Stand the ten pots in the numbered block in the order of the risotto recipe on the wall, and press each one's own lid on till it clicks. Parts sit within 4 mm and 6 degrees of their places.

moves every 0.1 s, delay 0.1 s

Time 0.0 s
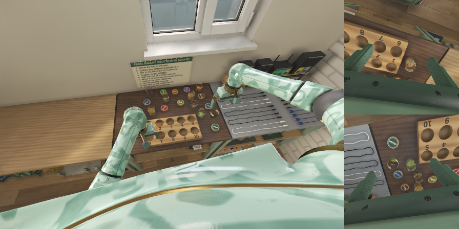C559 R568645353500600499403500476110e608569297 L464659308500600500403500477110e443612240 E486558

hold
R506499498
R516499496
R529500491
R540500487
R546500483
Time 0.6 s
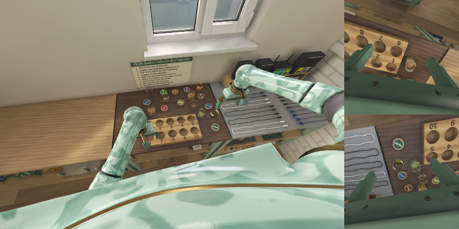C559 R577645351500600499403500476110e612567294 L465659309500600500403500477110e443611240 E486558

R547500480 L500499499
R546500477
R546499474
R544499472
R543500470
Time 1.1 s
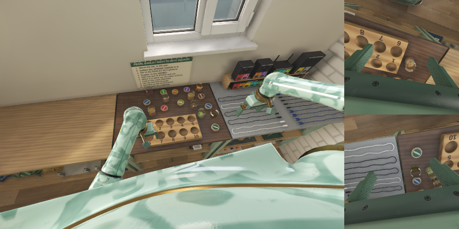C559 R601645339500600499403500476110e625557282 L465659308500600500403500477110e443612240 E486558

R540500468
R538500465
R536499463
R534499461
R532500460
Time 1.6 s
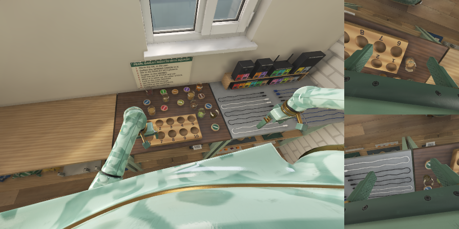C559 R622645321500600499403500476110e632540272 L464659308500600500403500477110e443612240 E486558

R530500457500500499500
R527500456
R524500454
R521500453
R519500452
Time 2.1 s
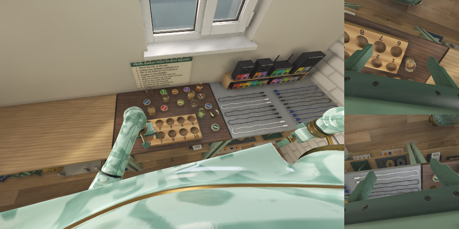C559 R637645297501600499403501476110e633526267 L464659308500600500403500477110e443611240 E486558

R516500452500499500500
R513500453
R508500460
R504500471
R502499483
